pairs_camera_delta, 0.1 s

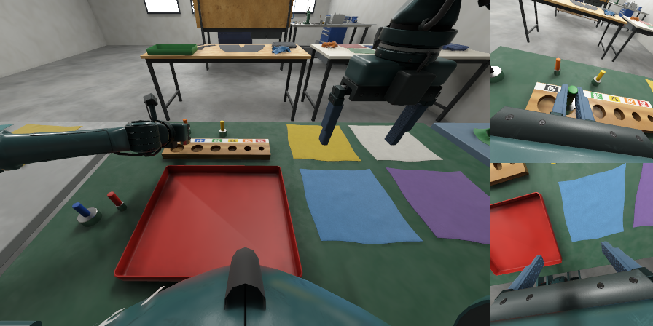R 201 -46 302, 0 73 68, 100 0 0, 110. L -212 -114 577, 5 -28 96, 100 3 -4, 15. Base. Head 0 43. Camera 431, 0 -73 -68

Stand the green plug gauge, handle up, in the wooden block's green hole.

R: position x=+0 y=+0 z=+0 | L: position x=+7 y=+0 z=+1 rotation rx=+0.1 ry=+0.0 rz=+0.0 grip=-6 | base forward=+0 left=+0 turn_left=+0.0
